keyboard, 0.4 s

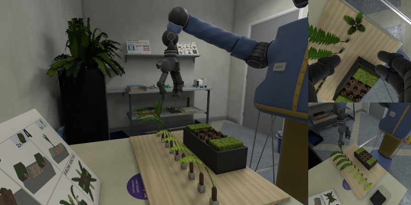R 79 102 753, 0 100 0, 71 0 71, 71, tips 0 -49 176, 15 44 178, -15 44 178. Base. Camera 1132, 0 19 98, 100 2 0

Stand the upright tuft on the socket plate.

> a51 f5 w29 q12 x7 thumb 0 4 0 index 0 -2 0 middle 0 -1 0
